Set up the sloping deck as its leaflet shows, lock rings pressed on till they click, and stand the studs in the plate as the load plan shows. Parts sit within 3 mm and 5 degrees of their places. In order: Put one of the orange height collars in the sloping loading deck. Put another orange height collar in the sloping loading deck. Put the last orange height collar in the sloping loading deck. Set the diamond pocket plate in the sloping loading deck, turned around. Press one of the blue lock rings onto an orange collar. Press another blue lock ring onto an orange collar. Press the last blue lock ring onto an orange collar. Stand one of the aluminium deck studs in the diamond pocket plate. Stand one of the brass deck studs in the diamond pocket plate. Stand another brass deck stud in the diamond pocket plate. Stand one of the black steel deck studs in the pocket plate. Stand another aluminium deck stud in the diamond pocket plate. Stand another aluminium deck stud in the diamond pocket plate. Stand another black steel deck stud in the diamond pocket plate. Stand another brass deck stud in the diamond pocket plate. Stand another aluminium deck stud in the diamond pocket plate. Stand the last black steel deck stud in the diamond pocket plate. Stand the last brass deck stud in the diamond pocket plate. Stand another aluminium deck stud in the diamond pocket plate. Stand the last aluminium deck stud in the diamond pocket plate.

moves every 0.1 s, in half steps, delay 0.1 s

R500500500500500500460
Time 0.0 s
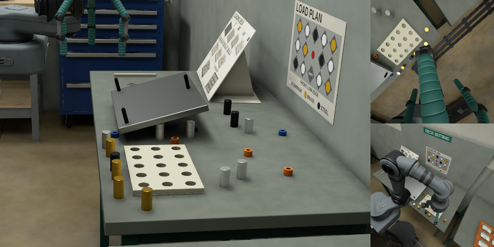C519 R451575589501600500516500401128e426487640

R514504509500496500460
R536508524500490500460
R562514541500484497460
R580518555500480497460
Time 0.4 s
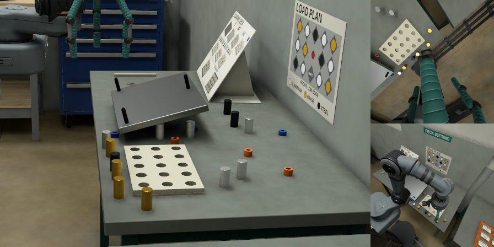C519 R456576592501600500520500402109e427487641

R589520559500478497460
R591520561500476497460
R591520561500474497460
R591520561502476496460
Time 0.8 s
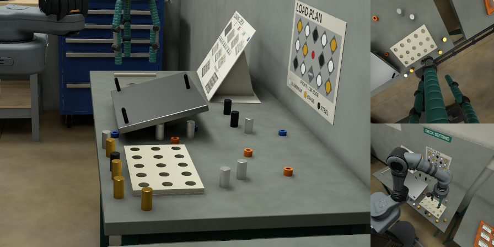C519 R475580605502600501537500407073e434488644

R591520561500476494500
R591522561500476494500
R592522562502476496500
R592520559502476496500
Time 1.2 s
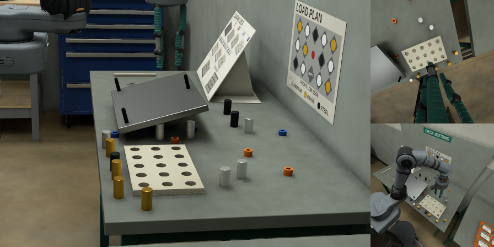C519 R494585618504600502553500415038e444491646

R592520559500476494500
R591520561500474494500
R591522561500474494500
R592522559500476494500
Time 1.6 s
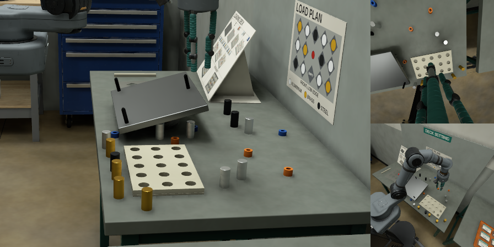C519 R513589631505600503567499426038e457496649

R592522559503476494500
R591520558503476494500
R591520558500476494500
R591520558500476494500
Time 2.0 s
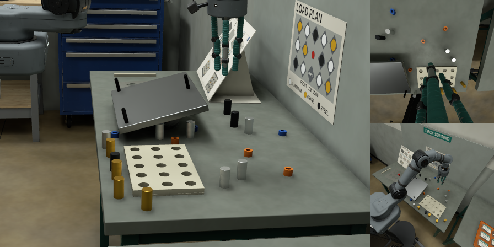C519 R533593644506600505580498439038e471505652

R585522555500478494500
R576522545502482496500
R552526531502486496500
R525532512
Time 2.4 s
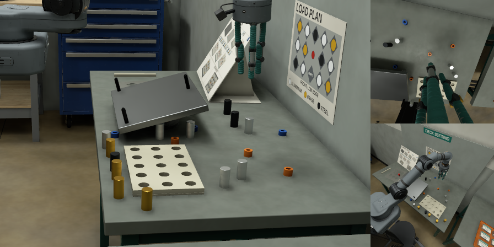C519 R549598655506600506588497452038e485520656

R508526500
R502510496
hold
hold
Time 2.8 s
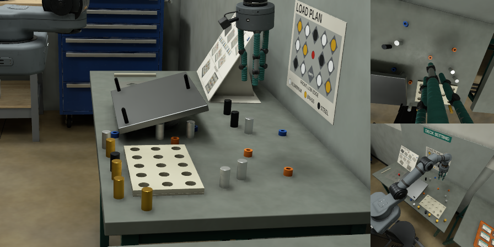C519 R551602656507600506589496454038e488524657

hold
R500504500
R500514500e500512503
R500526500e500528503
R500538500e499538501
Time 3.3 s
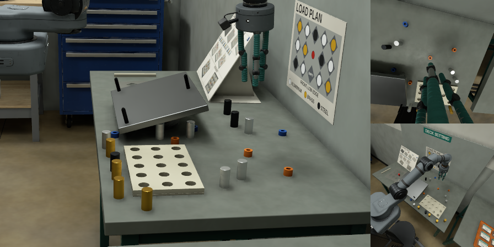C519 R551604656508599506589496454038e488525657

R500548500e500542500
R500552500e500544500
R500546500e500542500
R501540499e499540501
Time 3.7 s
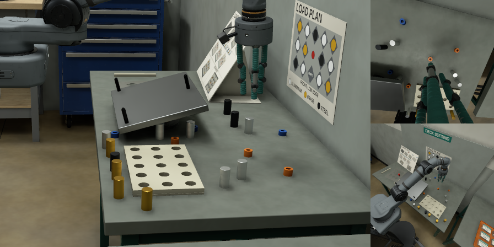C519 R551613656508599506588496454038e488534657

R500536500e499538501
R500538500e500538500
R500538500e499538499
R501540499e499540499
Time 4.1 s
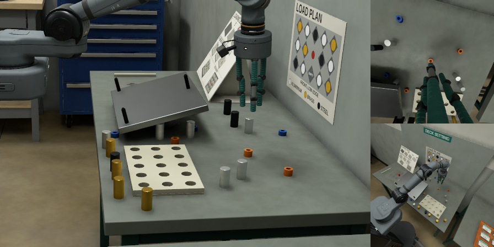C519 R551622656508599506589496454038e488542657

R500540500e499540501
R500538500e499538501
R500536500e500536500
R500534500e499536499
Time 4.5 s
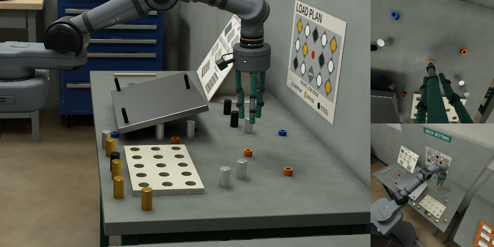C519 R551630656508599506588496454038e488551657

R500538500e499538499
R500540500e499540501
R500532500e499538501
R500520500e497530500
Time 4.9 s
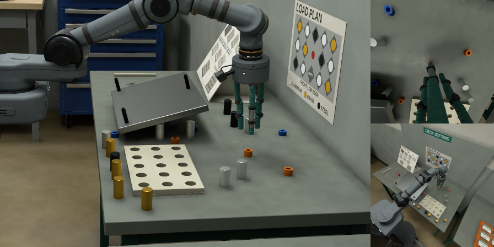C519 R551639656508599506588496454038e488559657

hold
hold
hold
hold
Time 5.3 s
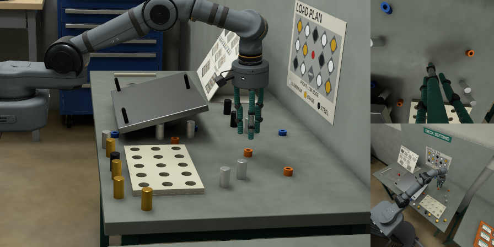C519 R551641656508599507588496454038e487563657

hold
hold
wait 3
R498528504
R498552507
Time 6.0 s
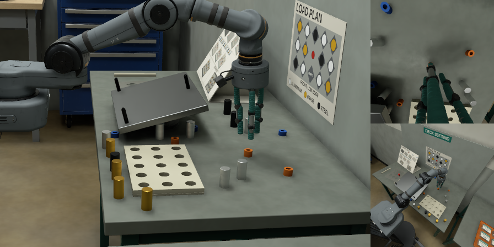C519 R551641656508599506588496454038e487563657

R501560507
R504550504
R503540503
R503530503
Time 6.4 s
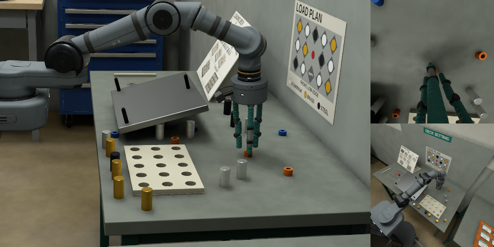C519 R551653657507600506588496454038e489566658

R501516501
hold
hold
R500500500501500499477
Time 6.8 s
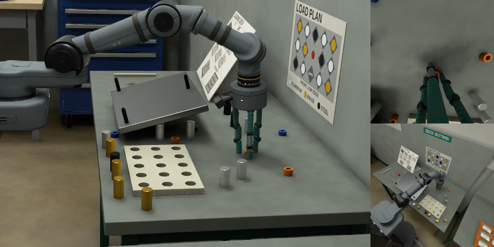C519 R552656657508599506588496454038e490568658

hold
hold
hold
hold
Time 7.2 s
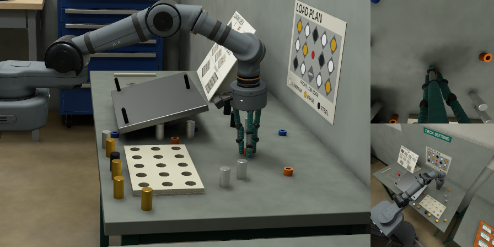C519 R552656657508599507588496453023e490567658

hold
hold
R500500500500500500490
hold
hold
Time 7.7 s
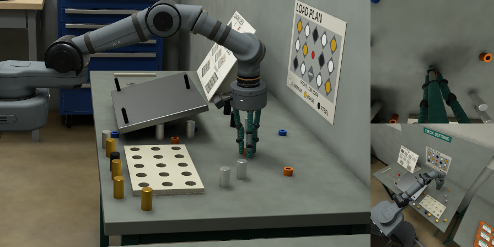C519 R552656657508599507588496453022e490567658

hold
hold
R494466503
R487432509
R472418528500500497500
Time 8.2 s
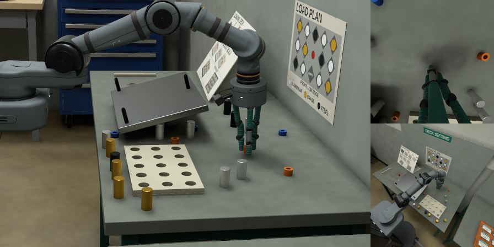C519 R551652658509599507588496453022e489565658

R457422550500500494500
R449426566500500494500
R447428570500500494500
R447432567500500494500
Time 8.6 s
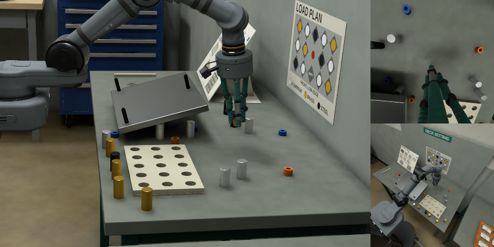C519 R542635669514599507588491453022e477549664

R447432567502500496500
R446434571502500496500
R444436572503500494500
R443440574502500493500
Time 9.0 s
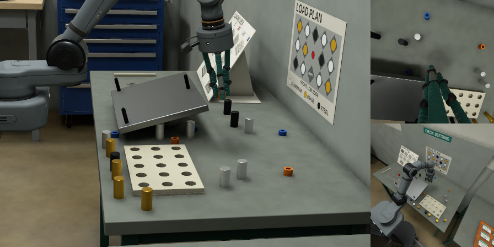C519 R530621683519598508587487453022e462536673

R443444577502500493500
R441448578500500494500
R441450578500500494500
R440454582502500493500
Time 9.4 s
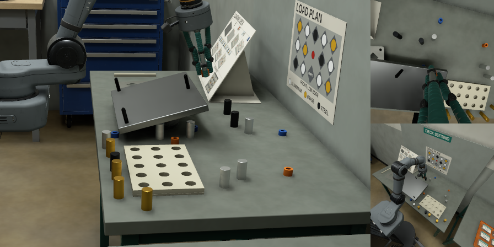C519 R518609699525596509586482453022e445529680

R438458584502500493500e429488535
R440464582500500492500
R445474580500500492500
R469504558
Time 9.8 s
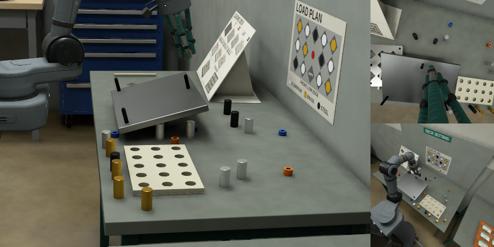C519 R505601717532594510585476453022e429526687

R494534535501500499500
R511548517
R512540508
R508520503
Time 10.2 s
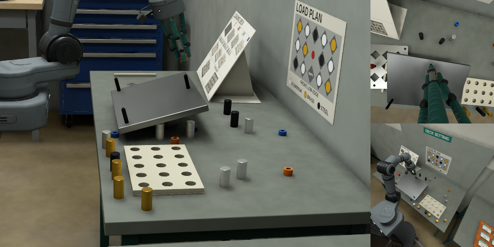C519 R503607724533594510584476452022e427526691

R503506500
hold
hold
hold
R499518499494500505500
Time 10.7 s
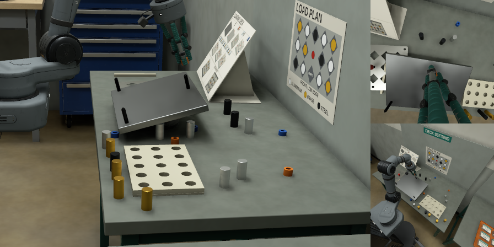C519 R504609724533594511584475452022e428527692

R499534499491500511500
R499536501492500510500
R501528501496500504500
R501520501
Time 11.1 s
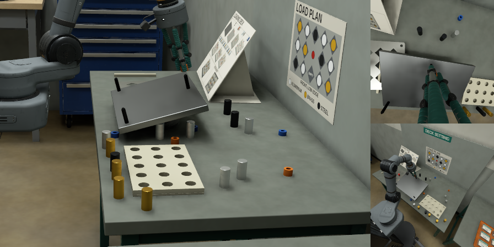C519 R504615724528596506586478453022e433528695

R503520500
R506524500500500500500
R508530500
R508540500
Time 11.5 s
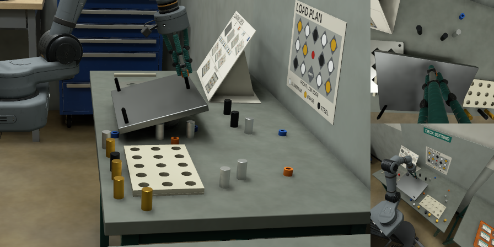C519 R505620724528596505586478454022e435529696

R510544502
R507536502
R504524499
R501512499
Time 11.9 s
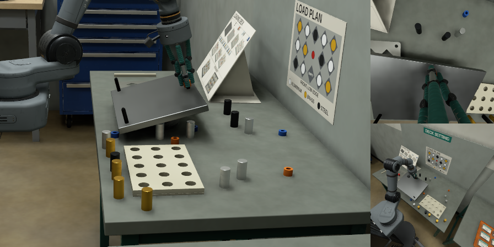C519 R507628724528596505586478453022e440531698

hold
hold
hold
R497500500499500501514
R497500500499500501510
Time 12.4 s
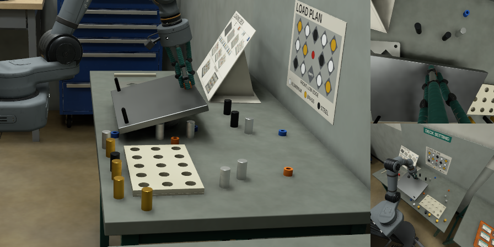C519 R508628724528596505586478453022e440531698

hold
hold
hold
hold
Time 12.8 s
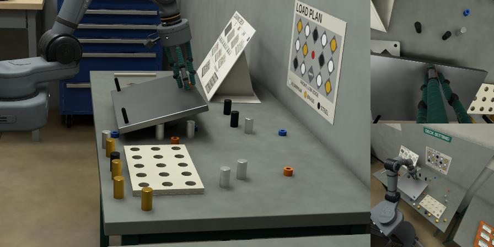C519 R507629724527596505586478454032e441531699

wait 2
R496478498
R489454497
R483436496
R480430496
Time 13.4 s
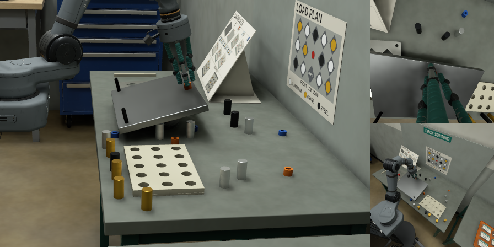C519 R506624724527596505586478454032e438530697

R482438498
R486452499
R493474498
R499492499
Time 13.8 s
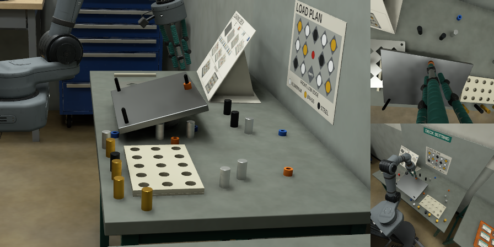C519 R502611724528596505586478454032e431527694

hold
hold
B500499500
B500491500
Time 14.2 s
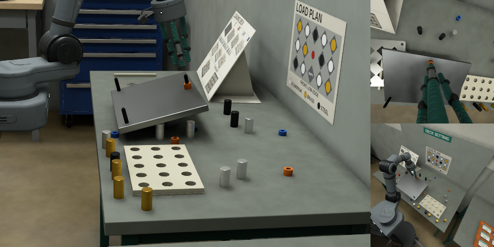C519 R502610723527596505586478454032e431527694

B500477500
B500461501
B500450501
B500445501
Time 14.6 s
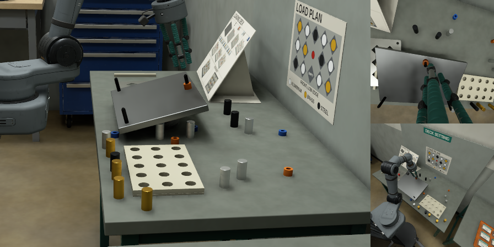C519 R503610715527596504586478454032e433527685

R500500500 B500446501
B500452501
B500463500
B500479500
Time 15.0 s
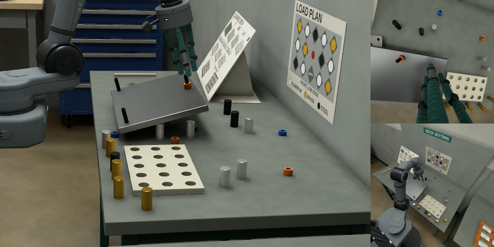C519 R507610692527596505586478454032e436527663

hold
hold
hold
hold
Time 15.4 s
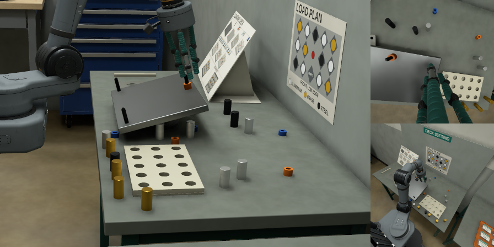C519 R508610688527596505586478454032e437527657

hold
hold
hold
hold
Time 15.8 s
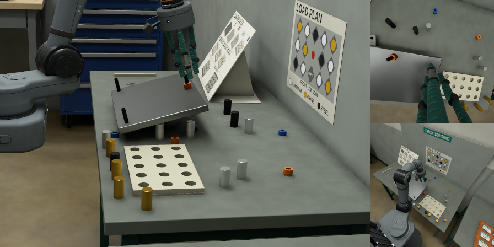C519 R508610688527596505586478454032e437527658

hold
R525510477499490499500
R552520453497480497506
R571528432496474498500
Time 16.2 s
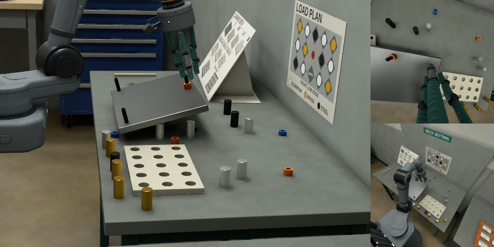C519 R509610686528596505587477457032e438528657

R577528427496472498500
R577530424494472497500
R576530423494472497500
R577530421494470497500
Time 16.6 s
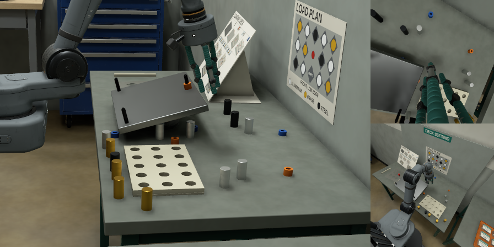C519 R525616671527596507594475476038e451530650

R577530421494470497500
R576530423493472498500
R576530423490472498500
R576530423490472501500
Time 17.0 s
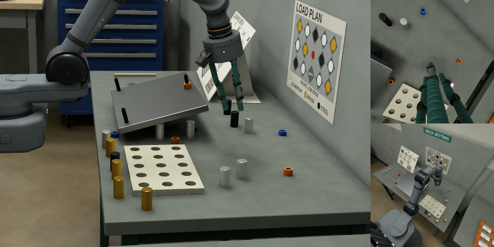C519 R541623654526596508596474498038e467536640

R576530423490470501500
R576532423490470501500
R574532424490472501500
R564530436490476501500
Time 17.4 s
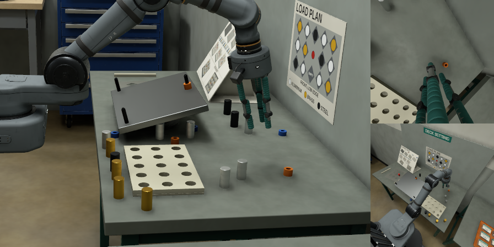C519 R558629638523597506595476521038e483548631

R555528450491480502500
R543530467494484500500
R529538482
R517532495
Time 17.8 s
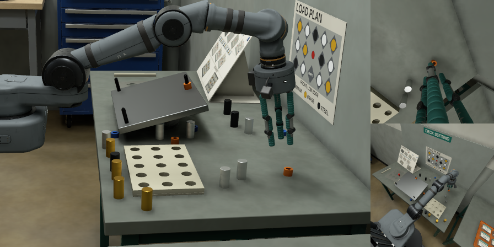C519 R569636627520598504591480537038e496567624

R508516500
hold
hold
hold
